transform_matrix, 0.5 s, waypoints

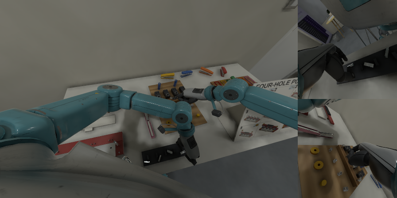R 496 -58 91, 4 9 -99, 35 93 10, 0, tips 26 82 90, 21 109 123, 7 44 74. L 277 -101 22, 0 1 -100, 64 77 0, 13, tips 17 -27 106, 17 -66 108, 6 -43 74. Base. Camera 154 24 533, 56 20 -80, 33 -94 0
right matrix: -0.938 0.345 0.036 0.496 0.347 0.933 0.094 -0.058 -0.001 0.100 -0.995 0.091; gripper: 0.000; thumb: 0.026 0.082 0.090; index: 0.021 0.109 0.123; middle: 0.007 0.044 0.074
left matrix: -0.771 0.636 -0.004 0.277 0.636 0.771 0.006 -0.101 0.007 0.003 -1.000 0.022; gripper: 0.013; thumb: 0.017 -0.027 0.106; index: 0.017 -0.066 0.108; middle: 0.006 -0.043 0.074
base: 0.000 0.000 0.000

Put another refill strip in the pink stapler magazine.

right matrix: -0.938 0.345 0.036 0.496 0.347 0.933 0.094 -0.058 -0.001 0.101 -0.995 0.091; thumb: 0.026 0.083 0.088; index: 0.022 0.108 0.124
left matrix: -0.771 0.637 -0.001 0.277 0.637 0.771 0.006 -0.100 0.004 0.004 -1.000 0.005; gripper: 0.009; thumb: 0.017 -0.030 0.107; index: 0.018 -0.064 0.107; middle: 0.006 -0.044 0.074
